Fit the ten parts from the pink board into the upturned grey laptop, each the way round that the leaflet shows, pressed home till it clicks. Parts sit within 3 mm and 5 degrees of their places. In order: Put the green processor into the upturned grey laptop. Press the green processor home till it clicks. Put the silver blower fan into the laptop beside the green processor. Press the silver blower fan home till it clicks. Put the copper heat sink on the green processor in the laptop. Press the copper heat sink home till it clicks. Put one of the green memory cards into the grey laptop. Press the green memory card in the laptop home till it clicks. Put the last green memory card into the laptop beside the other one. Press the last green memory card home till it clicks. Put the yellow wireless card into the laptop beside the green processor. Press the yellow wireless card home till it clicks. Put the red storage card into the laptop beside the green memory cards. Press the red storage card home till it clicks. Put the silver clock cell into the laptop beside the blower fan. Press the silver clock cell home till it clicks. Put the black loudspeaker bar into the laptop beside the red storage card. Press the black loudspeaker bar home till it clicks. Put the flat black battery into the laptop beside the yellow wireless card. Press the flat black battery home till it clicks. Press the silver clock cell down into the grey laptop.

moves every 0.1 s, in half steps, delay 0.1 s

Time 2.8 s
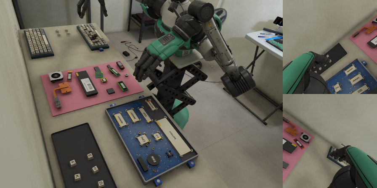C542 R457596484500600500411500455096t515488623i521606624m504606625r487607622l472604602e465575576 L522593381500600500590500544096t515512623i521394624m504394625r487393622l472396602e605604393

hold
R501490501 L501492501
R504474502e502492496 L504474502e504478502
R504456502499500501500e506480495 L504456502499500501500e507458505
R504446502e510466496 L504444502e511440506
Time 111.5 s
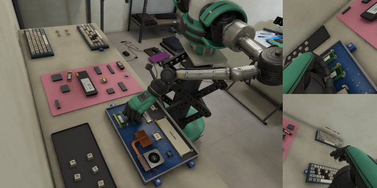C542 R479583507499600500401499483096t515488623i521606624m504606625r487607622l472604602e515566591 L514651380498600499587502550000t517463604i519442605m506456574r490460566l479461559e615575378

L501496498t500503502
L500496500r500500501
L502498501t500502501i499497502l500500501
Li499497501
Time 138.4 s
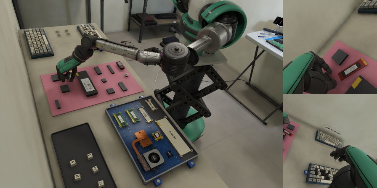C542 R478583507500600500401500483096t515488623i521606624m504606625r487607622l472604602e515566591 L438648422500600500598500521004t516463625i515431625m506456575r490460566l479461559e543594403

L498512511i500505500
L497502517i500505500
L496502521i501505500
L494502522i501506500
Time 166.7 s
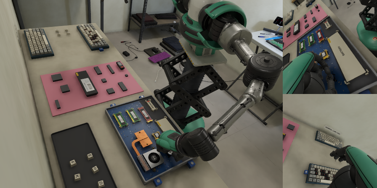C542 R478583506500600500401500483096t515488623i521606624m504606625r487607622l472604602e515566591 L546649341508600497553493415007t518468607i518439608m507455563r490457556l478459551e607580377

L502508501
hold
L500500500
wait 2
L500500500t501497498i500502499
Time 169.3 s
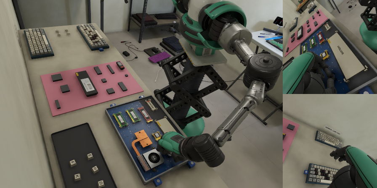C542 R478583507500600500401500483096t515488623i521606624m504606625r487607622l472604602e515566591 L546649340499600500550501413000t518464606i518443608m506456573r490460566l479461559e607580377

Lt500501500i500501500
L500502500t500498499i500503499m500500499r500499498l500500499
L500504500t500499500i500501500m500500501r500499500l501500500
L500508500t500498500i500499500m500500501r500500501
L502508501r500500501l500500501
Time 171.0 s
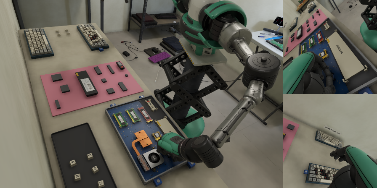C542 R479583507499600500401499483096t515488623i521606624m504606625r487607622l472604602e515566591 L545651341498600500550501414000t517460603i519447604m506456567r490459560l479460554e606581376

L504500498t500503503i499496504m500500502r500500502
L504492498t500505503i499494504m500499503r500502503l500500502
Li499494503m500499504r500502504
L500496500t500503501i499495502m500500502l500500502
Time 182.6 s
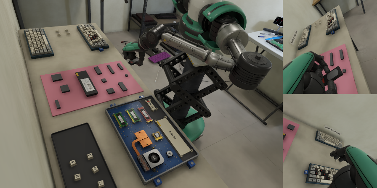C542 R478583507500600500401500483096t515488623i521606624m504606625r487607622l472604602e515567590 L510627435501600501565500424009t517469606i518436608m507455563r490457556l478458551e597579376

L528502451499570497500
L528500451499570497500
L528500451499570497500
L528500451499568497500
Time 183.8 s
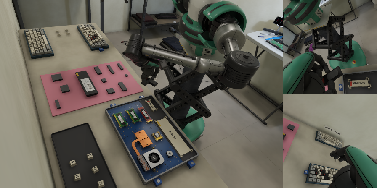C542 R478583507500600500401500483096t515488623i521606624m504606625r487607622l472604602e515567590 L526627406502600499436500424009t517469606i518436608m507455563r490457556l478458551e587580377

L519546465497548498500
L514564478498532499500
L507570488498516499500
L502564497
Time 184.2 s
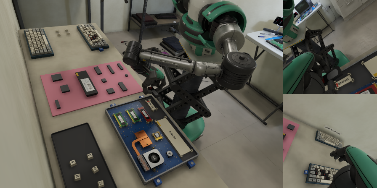C542 R478583507500600500401500483096t515488623i521606624m504606625r487607622l472604602e515567591 L531637398503600497413501451009t517469606i518436608m507455563r490457556l478458551e585583377

L500550500497502501500
L501528503
hold
L500498500
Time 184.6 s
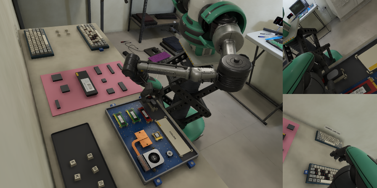C542 R478583507500600500401500483096t515488623i521606624m504606625r487607622l472604602e515567591 L531646398503600496412500452009t517469606i518436608m507455563r490457556l478458551e584584377

hold
L500500500
L502508501502500501500
L501514503503500502500
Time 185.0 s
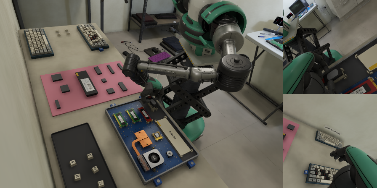C542 R478583507500600500401500483096t515488623i521606624m504606625r487607622l472604602e515567591 L531646398502600496412500452009t517469606i518436608m507455563r490457556l478458551e585584377

L502516501503498502500
L502514501
L502512501
L499510502
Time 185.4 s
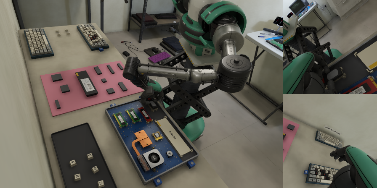C542 R478583507500600500401500483096t515488623i521606624m504606625r487607622l472604602e515567591 L531649398501600497413500451009t517469606i518436608m507455563r490457556l478458551e585585377

L500506500
L500502500
hold
hold
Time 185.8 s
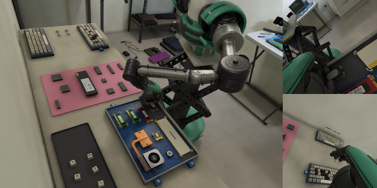C542 R478583507500600500401500483096t515488623i521606624m504606625r487607622l472604602e515567591 L531650399501600497413500451009t517469606i518436608m507455563r490457556l478458551e585585377

Lt501496498i501504498
Lt500501500i500501500
Li500499500
Lt500502500i500498500
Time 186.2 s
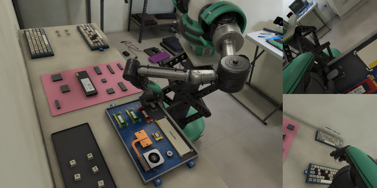C542 R478583507500600500401500483096t515488623i521606624m504606625r487607622l472604602e515567591 L531650399501600497413500451010t517470606i517436608m507455563r490457556l478458551e585585377

Lt500502500i500498500
hold
L500496500m500501502r500501502l500501501
L500492500m500501506r500502504
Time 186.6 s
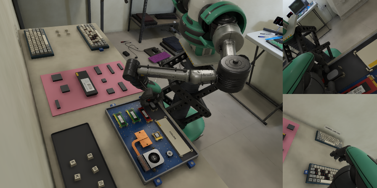C542 R478583507500600500401500483096t515488623i521606624m504606625r487607622l472604602e515567590 L531650398501600497413500451013t517472606i517434608m507455563r490457556l478458551e585585377

L500488500r500503505l501502505
L502488501m500500506r500501506l501501504
L500492500502500501500t500495500i500506499m500500507r500501507l501501506
L499496497506498501500
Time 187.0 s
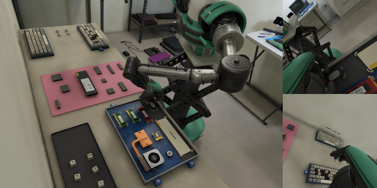C542 R478583507500600500401500483096t515488623i521606624m504606625r487607622l472604602e515567590 L531648399501600498413500451012t517472606i517434608m507456570r490459563l479461556e585585377

L499500497506498501500i501505500
Ll500500501
L500500500t500499500
Lt500498500i500503500
Lt500497500
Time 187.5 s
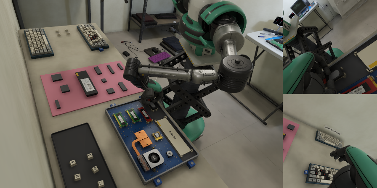C542 R478583507500600500401500483096t515488623i521606624m504606625r487607622l472604602e515567591 L531648398500600501413501451004t517467606i518440608m507456574r490460566l479461559e586585377

Lt500499499i500503499m500500499r500500499
Lt500499500i500501500m499500500
Li500501499
L500502500t501497498i501504498m500500498r500500498l500500499
L500504500t500501500i500501500m501500500r499500500l500500501
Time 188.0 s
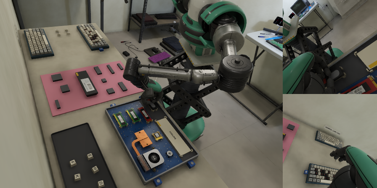C542 R478583507500600500401500483096t515488623i521606624m504606625r487607622l472604602e515567591 L531648398500600501413501451000t517464606i519443607m506456574r490460566l479461559e586585377

L502506501t500500501i500498501m500500501l500500501
L502508501r500500501
hold
Li499497502
hold
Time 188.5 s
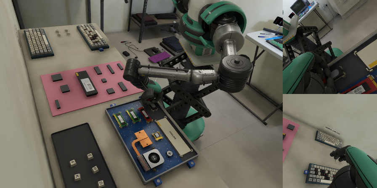C542 R478583507500600500401499483096t515488623i521606624m504606625r487607622l472604602e515566590 L531649398500600501413500451000t518464606i519444606m506456574r490460566l479461560e585585377

hold
L500512500i499496503
L502520501
L502526501
L503530499t499501502i498495504
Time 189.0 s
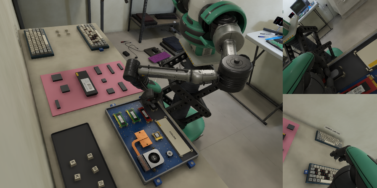C542 R479583507499600500401499483096t515488623i521606624m504606625r487607622l472604602e515566590 L530649398500600500413500451000t518464605i519444605m506456574r490460566l479461560e585585377

L503530499t500499501i499499502m500500499l500500499
L502528501t500497500i499500502r500500499
L502520501t500499501i499499502
L501510498t500501502i499497503r500499500
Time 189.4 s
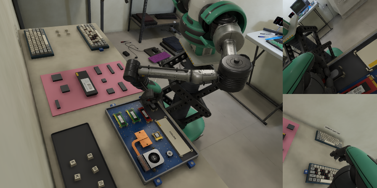C542 R479583507499600500401499483096t515488623i521606624m504606625r487607622l472604602e515567591 L531650398500600500413500451000t518463604i519445604m506456574r490460565l478461559e585585377

L501500498t500503503i499495504m500500501r500500501
L500494500e503490499
L502494501t500504502i499494503
Li499496502
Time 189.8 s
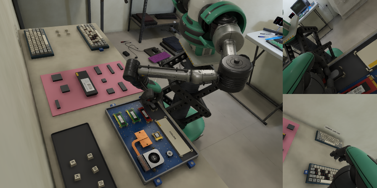C542 R478583507500600500401500483096t515488623i521606624m504606625r487607622l472604602e515567591 L531649398500600501413501451002t517466606i518441607m506456574r490460566l478461559e585585377

Lt500501500i500499500
Lt500499500i500501500
L498496499t500499500
L500480500
L500456500
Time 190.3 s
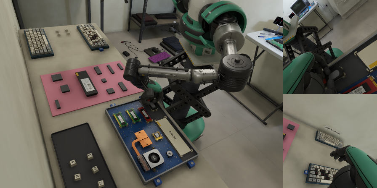C542 R478583507500600500401500483096t515488623i521606624m504606625r487607622l472604602e515566591 L531649398500600501413501451004t517466607i518439608m506456574r490460566l478461559e585584377

L497426501500498500500
L492408502500490500500t500503500i500497500
L479416508500472500500t500509501i499491500
L464438513500454500500t499514500i498487500
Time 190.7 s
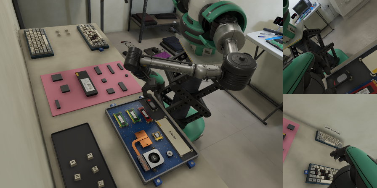C542 R478583507500600500401500483096t515488623i521606624m504606625r487607622l472604602e515566591 L530635399500600501414500449004t517467606i518439608m506456575r490460566l478461559e587582377

L452466517500440500500t498516503i497484502
L447488517500434500500t498513505i498487505
L446500518500434500500
L446502518500434500500
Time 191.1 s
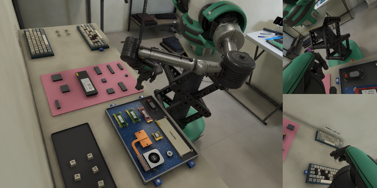C542 R478583507500600500401500483096t515488623i521606624m504606625r487607622l472604602e515566591 L521627402500600500440500420031t516484610i515421611m506456575r490460566l478461559e584581377

L446500518499432502500e506494499
L446500518499432502500
L446500518501432503500
L446502518501432503500
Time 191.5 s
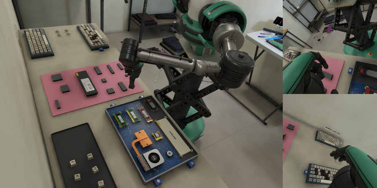C542 R478583507500600500401500483096t515488623i521606624m504606625r487607622l472604602e515566591 L510626405500600500484500401036t515488612i515418613m506456575r490460566l478461559e584580377

L446502518499432502500
L446500518499432502500
L446500518501432503500
L446500519501432503500
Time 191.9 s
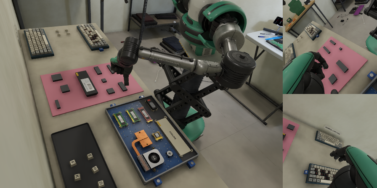C542 R478583507500600500401500483096t515488623i521606624m504606625r487607622l472604602e515566591 L497627410500600500537500407036t515488612i515418613m506456575r490460566l478461559e585581377

L446502518499432502500
L445502520499432502500
L445500520499432502500e485492502
L445500520499432502500
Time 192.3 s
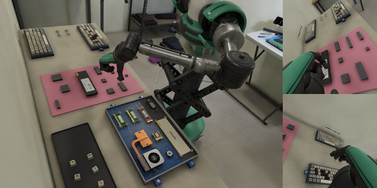C542 R478583507500600500401500483096t515488623i521606624m504606625r487607622l472604602e515566591 L487627413501600500572500431036t515488612i515418613m506456575r490460566l478461559e584581377

L446500519499432502500
L447500521499434502500
L445500520499434502500
L445500520498432503500
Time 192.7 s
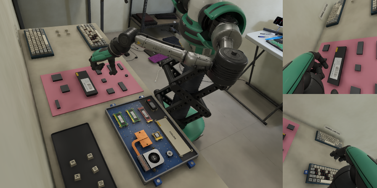C542 R478583507499600500401499483096t515488623i521606624m504606625r487607622l472604602e514567590 L476627417501600500596499472036t515488612i515418613m506456575r490460566l478461559e577580379

L445500520498432503500
L446502519499432502500e427494535
L449512518497436501500
L455528517497442501500
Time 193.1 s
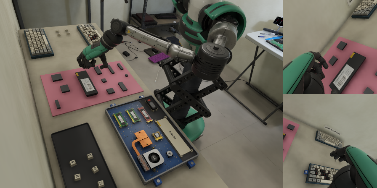C542 R478583507500600500401500483096t515488623i521606624m504606625r487607622l472604602e515567590 L465627421500600501598500520036t515488612i515418613m506456575r490460566l478461559e564579384

L468554513498460499500
L481570507500476500500
L492566502
L500550500499496502500
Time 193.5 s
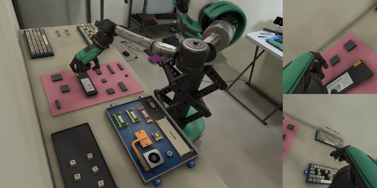C542 R478584507500600500401500483096t515488623i521606624m504606625r487607622l472604602e515566591 L458636423501600500587499549036t515488612i515418613m506456575r490460566l478461559e553582391

L503526499
hold
hold
L500500500
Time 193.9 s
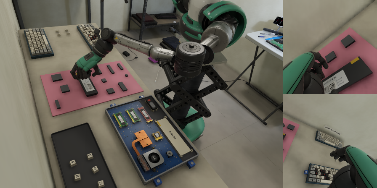C542 R478583507500600500401500483096t515488623i521606624m504606625r487607622l472604602e515566591 L458643423500600500586500550036t515488612i515418613m506456575r490460566l478461559e552585392

L500502500
L502516501500502500500e497498501
L502530504
L502536504
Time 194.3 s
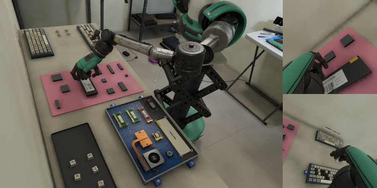C542 R478583507500600500401500483096t515488623i521606624m504606625r487607622l472604602e515567590 L458646423500600500587500550036t515488612i515418613m506456575r490460566l478461559e552585392

L502536504501500498500
L502530501
L500522500
L500512500
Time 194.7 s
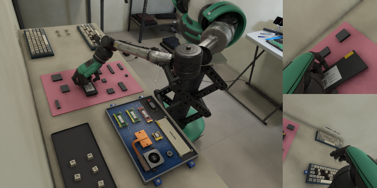C542 R478583507500600500401500483096t515488623i521606624m504606625r487607622l472604602e515567590 L458652424501600500587499550036t515488612i515418613m506456575r490460566l478461559e552588393

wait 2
Lt500497496i500503496
Lt501495494i501505494
Li499500500
Lt499500501i500501500
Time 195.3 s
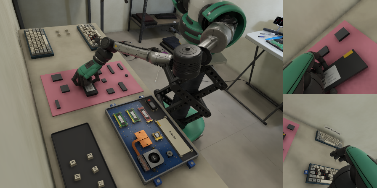C542 R478583507500600500401500483096t515488623i521606624m504606625r487607622l472604602e515567590 L458653424501600500587499550032t516485609i515421609m506456575r490460566l478461559e551588393

Lt499496502i501508499m500500498r500500498l501500499
Lt500491501i502514496m500500497r500500497l501500497
L500498500t501488499i502513497m500500497r500500497
L502492501t501488498i502512497m500500497r500500497l501500497
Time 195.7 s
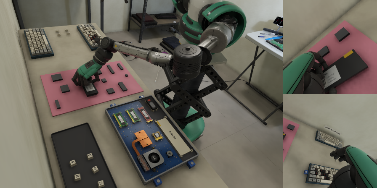C542 R478583507500600500401500483096t515488623i521606624m504606625r487607622l472604602e515567590 L458653424501600500587499550030t515484609i516422610m506456572r490460564l479461557e551588393

L502486501m500500497r500500497
L500472500m500500497r500500497l500499498
L500462500m500500497r500500497l500500498
L500460500
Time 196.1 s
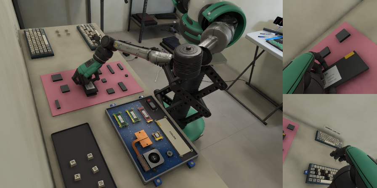C542 R478583507500600500401500483096t515488623i521606624m504606625r487607622l472604602e515567590 L458649424501600500587499550030t515484610i516423610m506456568r490460560l479460554e552587392

L500468500m500500497r500499498l500499498
L500480500
Li501511497m500500497r499499498
hold
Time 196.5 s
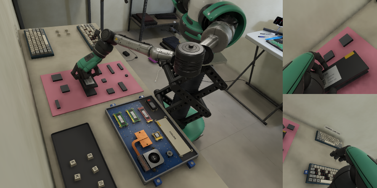C542 R478583507500600500401500483096t515488623i521606624m504606625r487607622l472604602e515567590 L458644424501600500587499550030t515484610i516423610m506456565r491460558l479460552e552585392

Lt502488498m500499498r500499499l500499499
L500496500
L500478500
L504454498r499499499e506478494
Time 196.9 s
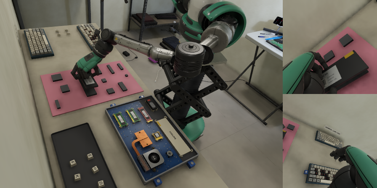C542 R478583507500600500401500483096t515488623i521606624m504606625r487607622l472604602e515567590 L458644424501600500587499550030t516484610i516423610m506455563r490459557l478459551e552585392

L516426489e519468484
L536412475e536466473
L568432455e568476455
L595462434e600488444
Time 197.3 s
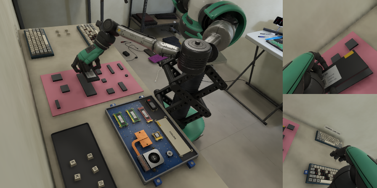C542 R478583507500600500401500483096t515488623i521606624m504606625r487607622l472604602e515566591 L461631421500600500587499550030t516484610i516423610m506455563r490458556l478458551e556580389

L609488422503500499500e621496445
L612494421
L614500422
L613498424
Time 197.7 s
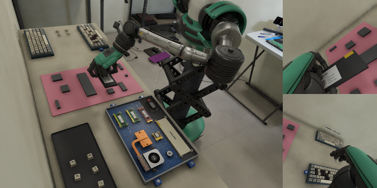C542 R478584506500600500401500483096t515488623i521606624m504606625r487607622l472604602e515567591 L482627407500600501587499550030t516484610i516423610m506455563r490458556l478458551e579578378

L613498424503500499500
L614498422
L614498422
L613498424501498498500e631500536
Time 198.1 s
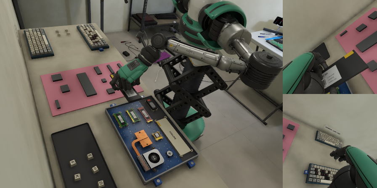C542 R478583507500600500401500483096t515488623i521606624m504606625r487607622l472604602e515566591 L505627392499600503587499550030t516484610i516423610m506455563r490458556l478458551e609578377

L611498423e621504547
L611498423503500499500e615504557
L611500423503500499500e607502563
L610504425e589504565
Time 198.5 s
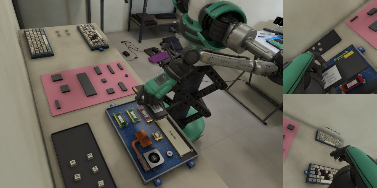C542 R478583507500600500401500483096t515488623i521606624m504606625r487607622l472604602e515566591 L531627374499600504587498550030t516484610i516423610m506455563r490458556l478458551e640578390

L597524435e569504556
L576546449501500498500e545504542
L545566469e518506520
L521574485
